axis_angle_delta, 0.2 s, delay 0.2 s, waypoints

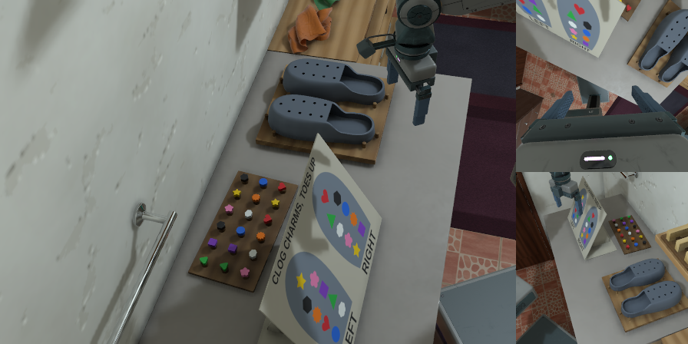R 451 -157 373, 0 0 -100, 0 -100 0, 110. Base. Camera 905 650 1272, -12 -62 -77, -96 28 -8

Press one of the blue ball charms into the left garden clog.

position: -0.1 -0.2 0.0; rotation: 0.83 -0.55 -0.07 0.1
base: 0.2 0.0 2.1
